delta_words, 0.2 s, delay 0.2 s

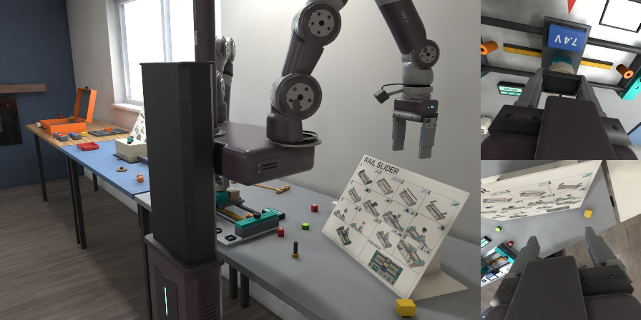R 415 208 914, 1 100 0, 30 0 -95, 81. L -79 436 1380, -1 100 0, -61 -1 80, 57. Base. Camera 567, 0 24 97, 100 1 0

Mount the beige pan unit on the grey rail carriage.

R right 0 L left 1 down 5 close 10 B500500500
